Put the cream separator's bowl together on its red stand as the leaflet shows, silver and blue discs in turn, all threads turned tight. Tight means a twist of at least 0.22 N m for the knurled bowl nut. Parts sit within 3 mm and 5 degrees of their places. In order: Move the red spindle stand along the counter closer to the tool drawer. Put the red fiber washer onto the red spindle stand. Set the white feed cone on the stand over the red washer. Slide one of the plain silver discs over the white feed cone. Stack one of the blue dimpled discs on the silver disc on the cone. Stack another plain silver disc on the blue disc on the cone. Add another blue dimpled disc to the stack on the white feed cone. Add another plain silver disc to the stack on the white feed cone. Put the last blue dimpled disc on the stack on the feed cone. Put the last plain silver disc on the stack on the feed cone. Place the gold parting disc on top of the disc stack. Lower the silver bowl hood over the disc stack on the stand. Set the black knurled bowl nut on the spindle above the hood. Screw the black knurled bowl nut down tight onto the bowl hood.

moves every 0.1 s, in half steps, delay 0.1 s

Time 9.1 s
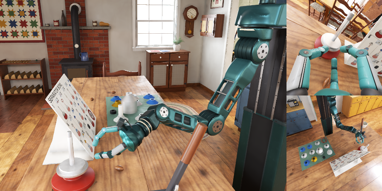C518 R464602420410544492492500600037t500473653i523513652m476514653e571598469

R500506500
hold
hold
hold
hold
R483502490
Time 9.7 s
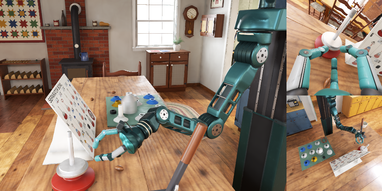C518 R464604420410544492492500600038t500473653i523513652m476514653e571601468

R463502481
R455500476
R459502476
R474500485
hold
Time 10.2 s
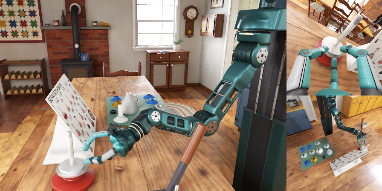C518 R456605416410544493492500600038t500473653i523513652m476514653e564596465

hold
hold
hold
hold
hold
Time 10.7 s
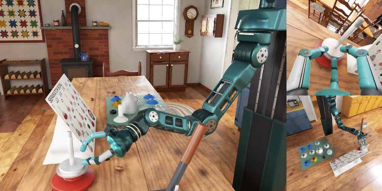C518 R455605416410544492492500600038t500473653i523513652m476514653e563595465

R485496505
R469490509
R457488512
R455492511
R458494508499502498500
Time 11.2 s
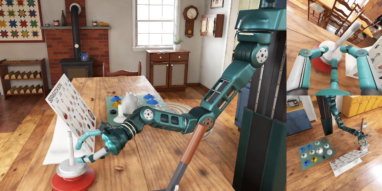C518 R451603417410544492492500600038t500473653i523513652m476514653e559592464

R462496504
R467500499500500500500
R466502497
R466502497
R471500498
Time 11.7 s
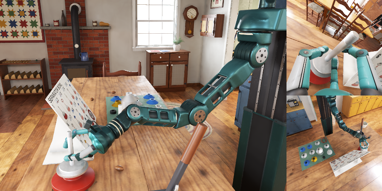C518 R439603418411544493492500600038t500473653i523513652m476514653e551583463

R484500498
hold
R500500500
hold
hold
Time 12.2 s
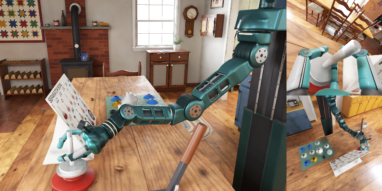C518 R435603417410544493492500600038t500473653i523513652m476514653e547579463

R500502500t500503500i498499500m503498500
R500504500t500506500i496498500m505497500
hold
R500504500t500506500i496498500m505497500
R500506500t500506500i496498500m505497500
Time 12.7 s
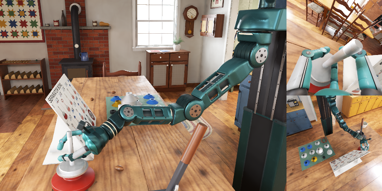C518 R435603417411544493492500600029t500478653i520512652m480511653e547579463

R500506500t500506500i496498500m505497500
R500506500t500506500i496498500m505497500
R500510500t500506500i496497500m505497500
R500510500t500506500i496497500m505497500
R500510500t500506500i496497500m505497500
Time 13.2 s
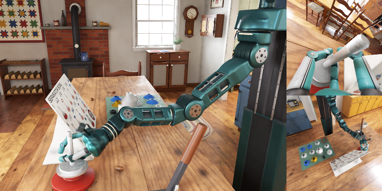C518 R435605417411544493492500600012t500488653i515508653m488507653e547579463

R500508500t500506500i495497500m505497500
R500508500t500505500i495497500m505497500
R500510500i495497500m504497500
R502510499t500503499i495497500
R507508495
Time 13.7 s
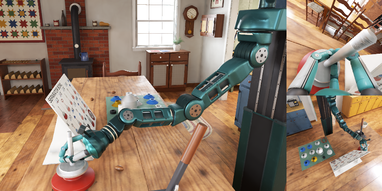C518 R435607418410544493492500600000t500492654i509505653m494504654e547578463

R513506490t500506497i495497497m506497497
R520506487i496498497
R524506485t500505497m505497497
R527506482t500512494i489494493m513493492
R532506477t500523487i476486482m526485480
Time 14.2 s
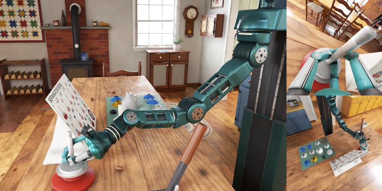C518 R438607417410543494493500600000t500493654i508504653m494504654e550582462

R538506472t500532478i466481469m536479466
R545506467t500532477i467481469m537479464
R545506467t500532477
hold
hold
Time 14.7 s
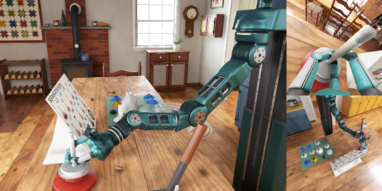C518 R440607416410543494493499600000t500494654i505503652m494503654e553585462

hold
R530506478498496496500
R535506476
R546506471498496496500
R556506469498494496500
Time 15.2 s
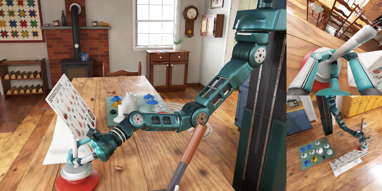C518 R442607414410543493492499600000t500494654i505503652m494503654e554586462

R567506464498492496500
R572506464498492496500
R574506465498490496500
R577506471498490495500
R574504479
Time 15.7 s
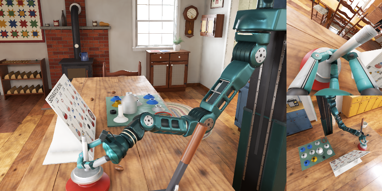C518 R453607409410543488486499599000t500494654i505503651m494503654e561592462

R567504484498496496500
R562504488
R558504492
R552504495
R545504498
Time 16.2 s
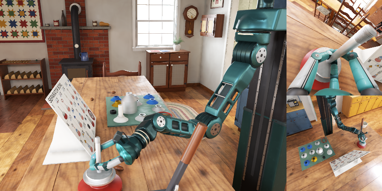C518 R463607407411543486484499599000t500494654i505503651m495503654e568598463

R536504497
hold
R527504497
hold
R529504496
R536504497
R543504499
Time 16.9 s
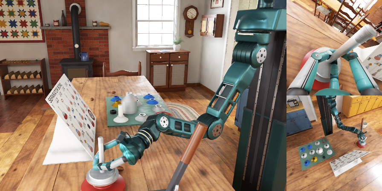C518 R465607407411543486484499599000t500494654i505503651m495503654e570600464

R550504500
R550504500
R551504502
R549504502
R547504503
